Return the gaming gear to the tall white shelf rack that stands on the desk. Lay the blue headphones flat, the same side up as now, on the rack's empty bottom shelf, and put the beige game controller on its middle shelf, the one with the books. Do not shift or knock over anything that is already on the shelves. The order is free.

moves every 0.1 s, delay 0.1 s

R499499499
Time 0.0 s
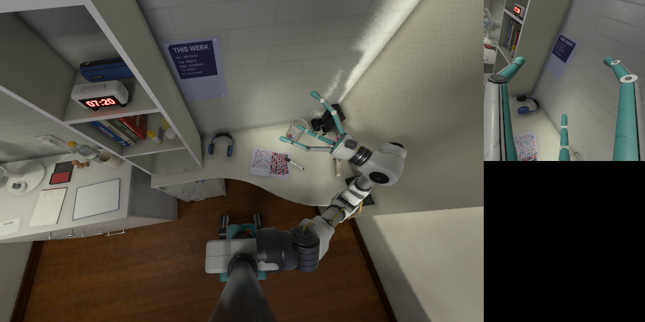C568 R550621338425507565566501575175t500404700i583548700m417548700e622701276

R501502499499501499500t500506500i495497500m505497500
R506508499497502498500t500512500i490494500m510494500
R513517499494504496500t500512500i490494500m510494500
R520526499491505494500t500511500i491495500m509495500
R527536499487507493500t500511500i490495500m510495500
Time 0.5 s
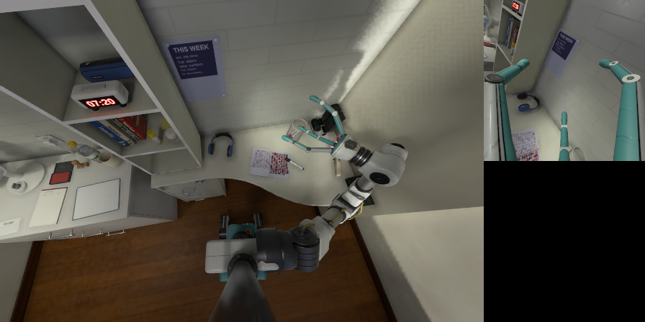C568 R552624338426510567567502574157t500415700i574542700m426542700e623702274

R533543499485509491500t500511500i490495500m510495500
R537548499483510491500t500511500i491495500m509495500
R538550499483511490500t500511500i491494500m509494500
R538551500482511491500t500511500i491494500m509494500
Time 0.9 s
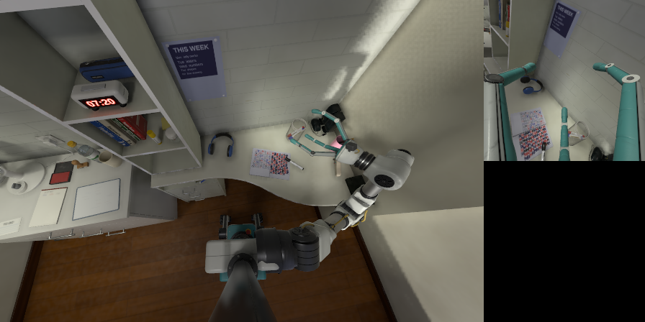C568 R563639338434527570574507567131t500429700i562536700m438536700e626703265

R539551500482512492500t500511500i490494500m509494500
R540550500483513492500t500511500i490495500m510495500
R540550499483513493500t500511500i490494500m510495500e507504464
R539550499484513493500t500511500i490494500m510494500e506504464
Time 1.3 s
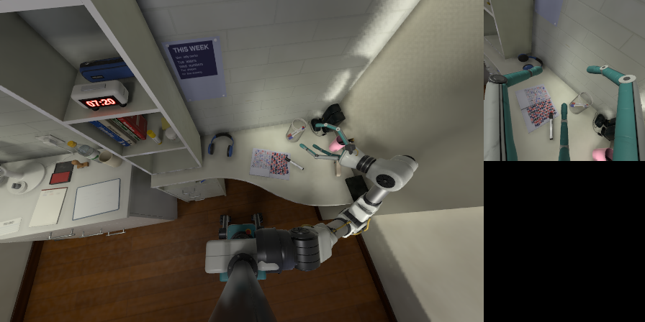C568 R577658339447547570583513554103t500443700i550529700m449529700e627706256

R540551498484513494500t500512500i490494500m510494500e508499458
R541551498486514495500t500510500i490494500m510494500e504502460
R541550498487514496500t500505499i493496499m506496499
R542549496489514497500t500516497i480489496m520489496
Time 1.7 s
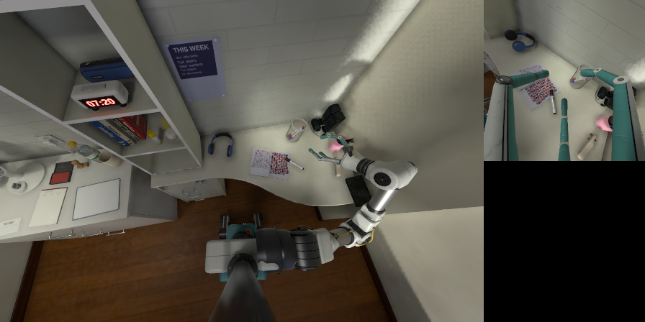C568 R592677339461563567591516539074t500458700i538522700m462522700e630706243

R543549495491514497500t500501500i498499500m502499500
R545549492494514498500i503502501
R547547488498514498500i509505502
R548545485501514498500
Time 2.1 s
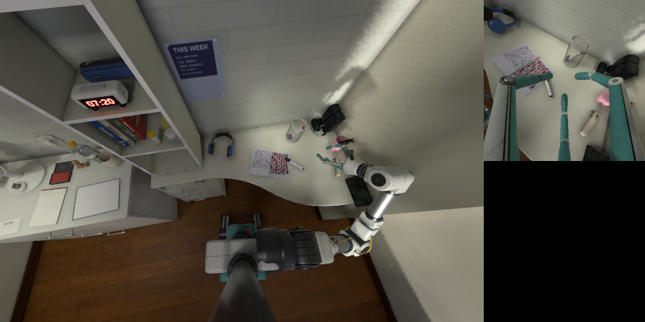C568 R608694337473571565596517522059t500463699i530518699m469518699e626712234

R549543483503514497500
R549542481503513496500
R550541479502512495500e470524470
R549539478501511494500e472520473
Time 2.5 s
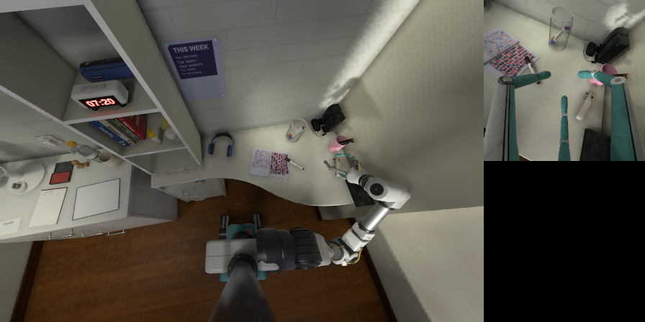C568 R625710333485570570599514507065t500461700i534520699m467519700e616722223

R549538477501510493500e474517476
R545535478500509493500
R540530480500508493500
R532523484500507495500
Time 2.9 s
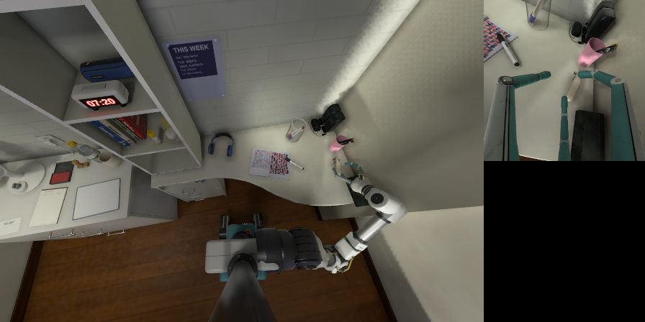C568 R643723326498569572600507496065t500461700i534520700m467519700e607729214

R524516488500505496500
R515510492
R507504496500502498500
hold
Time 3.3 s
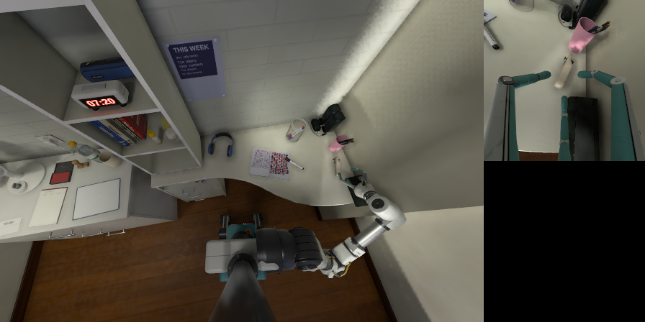C568 R653730322506569572599502489065t500461700i534520699m467519700e604730210

hold
hold
hold
R498498499
R497497499
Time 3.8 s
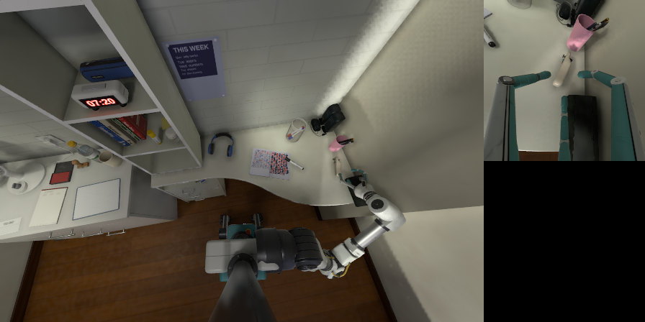C568 R654731321507569572599502488065t500461700i534520699m467519700e604730210

hold
hold
R499498499
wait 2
R501503504499500500500t500499500i501501500m499501500
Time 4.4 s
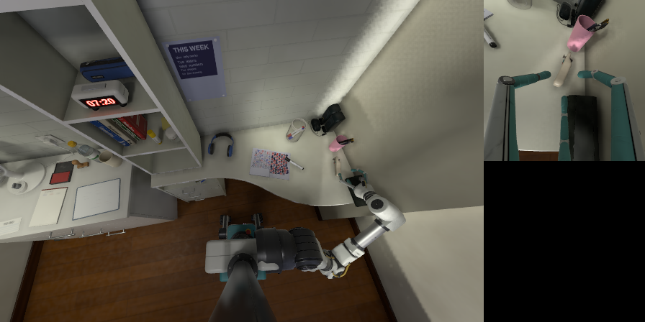C568 R653730321507569572599502488065t500461700i534520699m467519700e604730209

R503508510498500500500
R506515517497500500500e507499515
R508521520496500500500m499500500e507500517
R507523520496500500500
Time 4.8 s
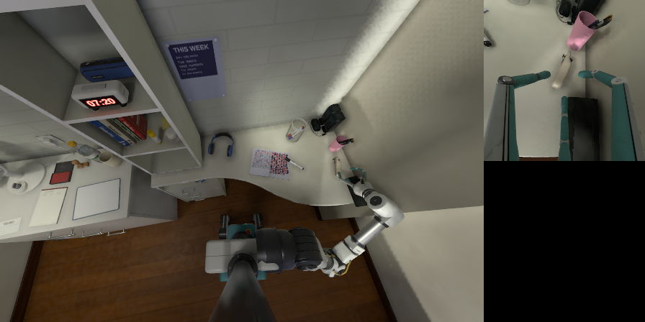C568 R655734325507571570599502488067t500460700i534520699m466520700e605730211

R505524517497501500500
R502522513498501500500
R501521509
R500518506499500500500
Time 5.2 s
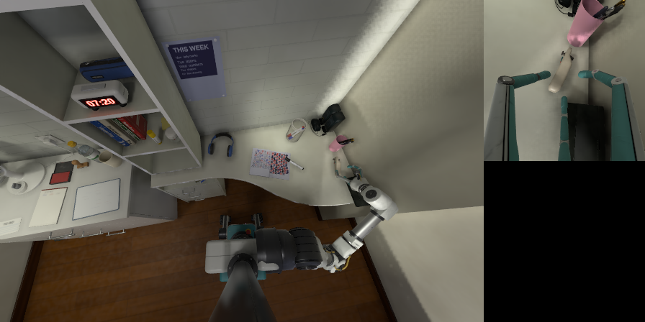C568 R657742330507574567599501488067t500460700i534520699m465520699e606730216

R500514504499500500500t500503500i498498500m502499500
R499510502t500508500i493496500m507496500
R499506500t500512500i490494500m510494500
R499505499t500512500i490494500m510494500e496503503
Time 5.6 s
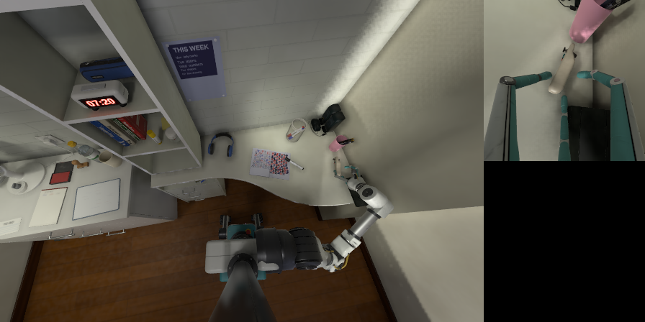C568 R657748332507575566599502488058t500465700i531518700m469518700e606731216

R499506499t500512500i490494500m511494500
R499508499t500498500i490494500m511494500
R499508500i490494500m501500500
R499507499t500508498i494497498m505496498
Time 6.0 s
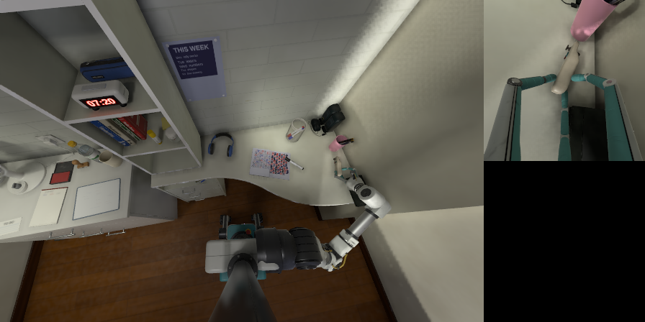C568 R657750332507574566599501488035t500472700i519511700m482512700e604732217

Rt500527493i486491494m513490494
R499502499t500538487i474483486m525481488
Rt500538486i469476483m528476485
Rt500535486i474473484m525473485
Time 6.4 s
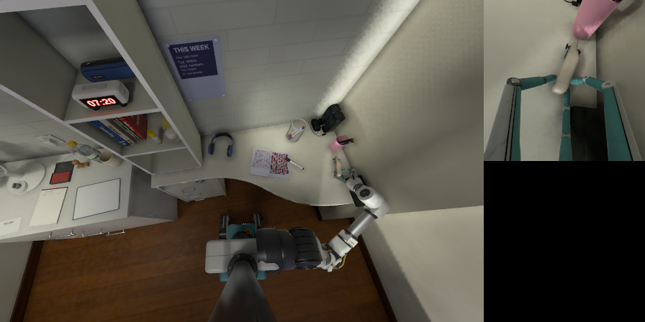C568 R657752332507574566599501488026t500477699i510513697m488513697e604732216

Rt500533488i482471487m521472487
Ri484471488m518472488
hold
Ri486471488m516473488
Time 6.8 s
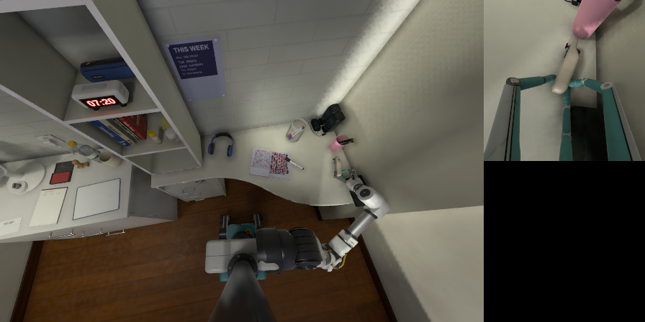C568 R657752332507574566599501487023t500475699i507512696m491512697e604732216

hold
Rt500535487i488470489m515473489
Rm514473489
R499495499i489470490m513473490
R499488498501500500500i490470490m512473490
R499478498503500500500i491469490m511473490
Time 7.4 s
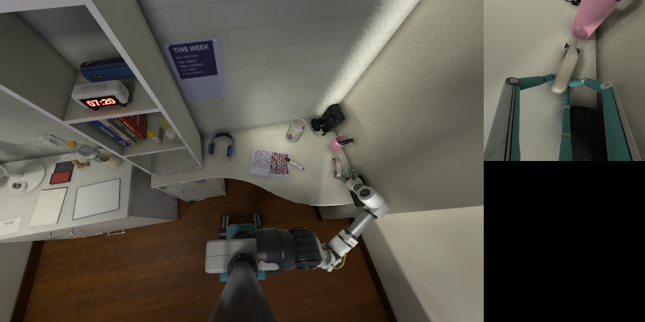C568 R657752332507574566599502487023t500474699i507511696m491511697e604732216

R499467497504500499500t500532489i497474493m505475493e505497502
R499460496505500499500i497475494m504475494e506496502
R499458496505500499500t500535488i495474493m506475493e507496503
R499462496505500500500t500539487i492472491m509473491e507495502
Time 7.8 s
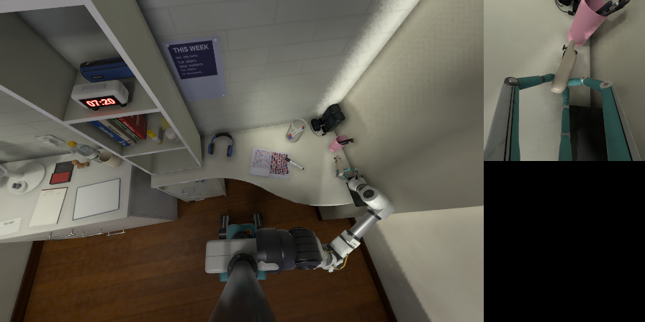C568 R657743331508572569599501487023t500472699i509509696m491509696e605731216

R498470497504500500500i493472491e506496503
R498479498503500500500m508473491
Rt500539486
R499494499
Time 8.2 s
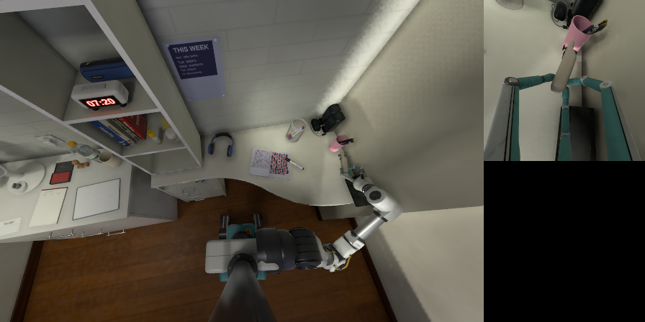C568 R657733331508569572599502487022t500472699i509509696m491509696e607730216

hold
hold
hold
B498504500
B495510499
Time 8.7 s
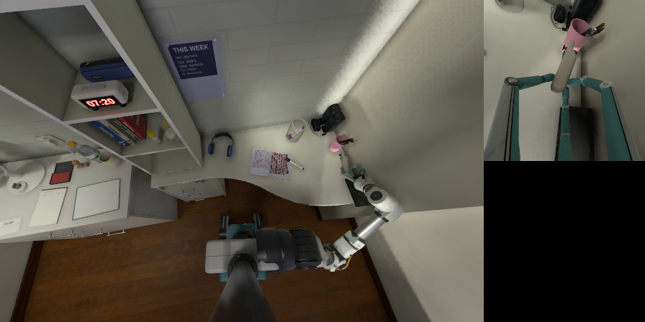C568 R657731331508568572599502487022t500472699i508509696m491509696e607730216

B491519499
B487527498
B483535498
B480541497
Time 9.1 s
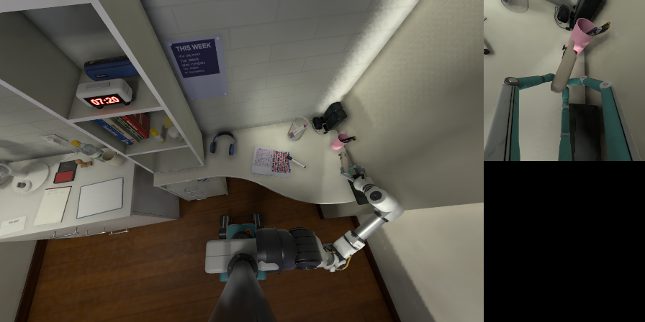C568 R654732330508569572599502487022t500472699i508509696m491509696e604730216

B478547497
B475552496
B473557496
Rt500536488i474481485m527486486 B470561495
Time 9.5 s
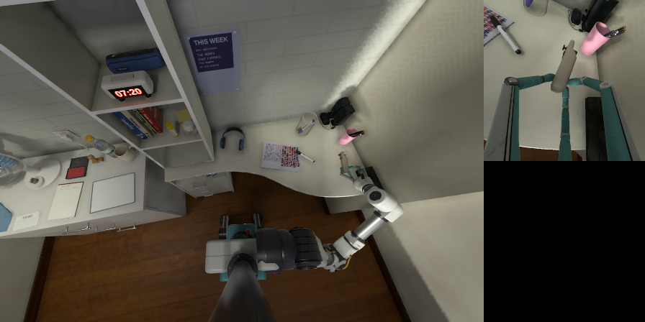C568 R655732330508569572599502487019t500474698i508508696m491504696e605730216

Rt500514496i470498489m530498489 B469564495
Rt500477513i506521510m494521510 B501497500
Rt500480513i504517509m496514509
Rt500485510i502512506m498510506
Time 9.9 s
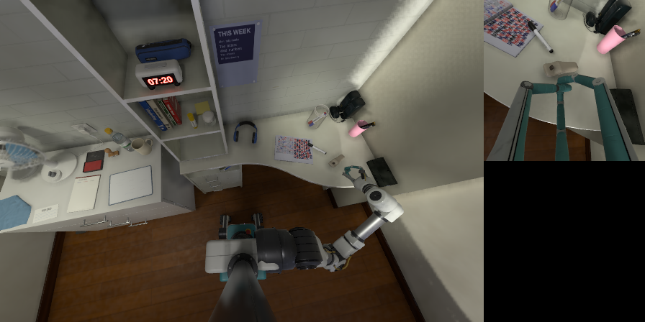C567 R659728333509567573599501487004t500508689i504491693m496493694e613730221

Rt500493505i495506501m505505501
Rt500503501i496499500m505499500
Rt500504500i496498500m504498500
Rt500502500i499499500m502499500
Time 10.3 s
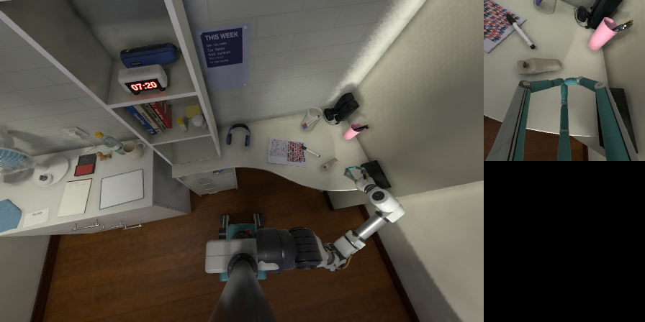C567 R656734332507568573599504487001t500493699i506504699m494503700e603730219

Rt500514494i483490492m518490491
Rt500525488i469482483m532482482
Rt500531484i461478476m539477475
R502501499 B500500500
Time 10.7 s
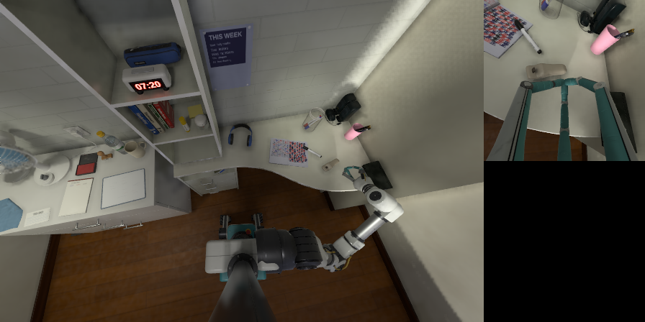C568 R656731331508568573599501487000t500496699i504503699m496503699e607730216

Rt500528486i463478477m537478476
Rt500527486i464479477
Rm536478476
Rt500526486m536479476
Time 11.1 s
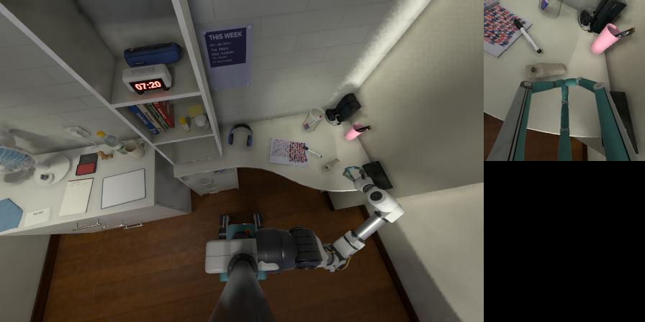C568 R657731331508568573599502488000t500498697i504503699m497504699e607730216

Rt500525486i465480477
R497498500500502500500t500514491i475486484m525485484
R494498500500504500500t500484501i506504498m494503498
R489497500500508499500t500463504i536521502m463521502
R484496501500512499500t500455503i540524503m461523503
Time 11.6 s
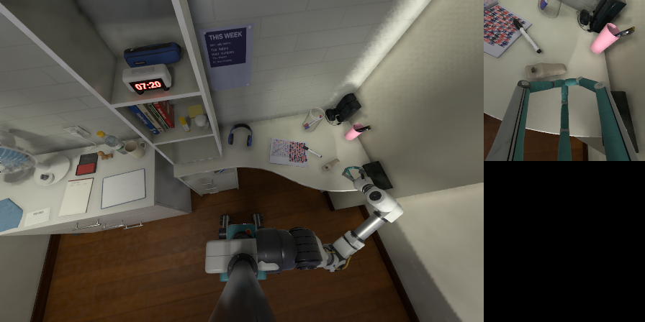C568 R656731331509568572599502486000t500495696i504503697m496503697e606730216

R480497501499516499500t500463501i535520502m464521502
R476497502499518500500t500483499m485508499
R473497502499520500500t500495500e485512508
R472496503499522500500i501500500m499500500e485513513
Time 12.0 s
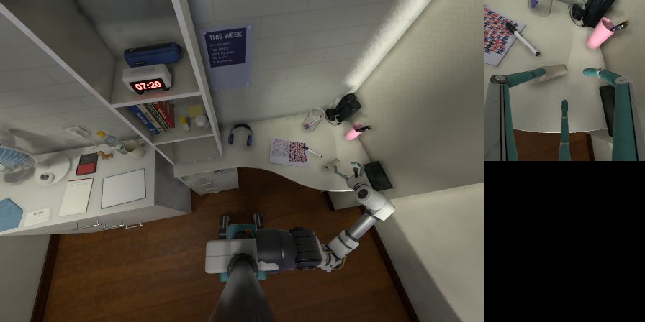C568 R651731331521569569595501470093t500447699i545527700m455527700e603733216

R472496503499522500500e487512518
R472496503499522500500t500501501i499499500m501499500
R473496503499522500500e497505520
R473495504499523500500t500501500e507498520
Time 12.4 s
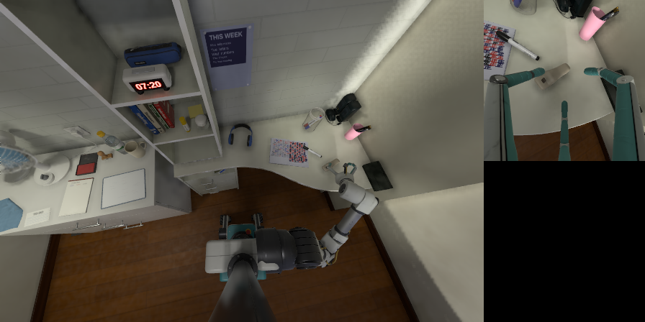C568 R643730332538570561585500447094t500447699i546527700m454527700e598737221

R473495504499522500500i499499500e518491520
R474495504500522500500t500501500m501499500e542472516
R476496503500520501500e557457513
R480497502500517501500e559450514
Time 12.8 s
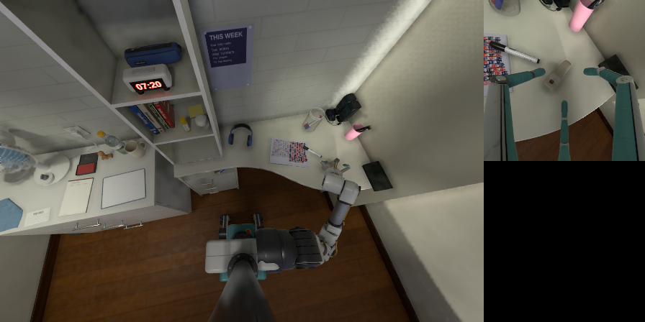C568 R636729333552570549568500427092t500448699i545526700m455526700e603735227

R484498501499513501500e545458517
R488499500499510501500e529471517
R492498500e516483512
hold
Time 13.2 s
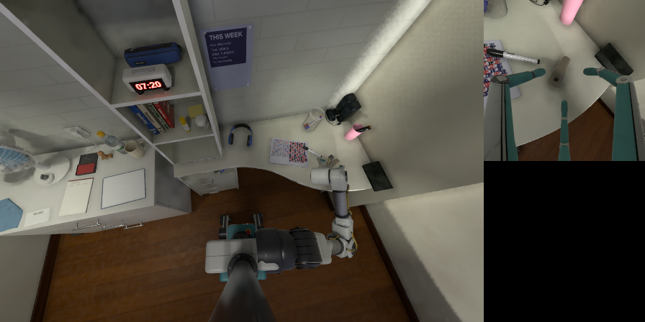C568 R631729333560570538554499416091t500449700i545526700m455526700e620720233

R498498499500501500500
hold
hold
hold
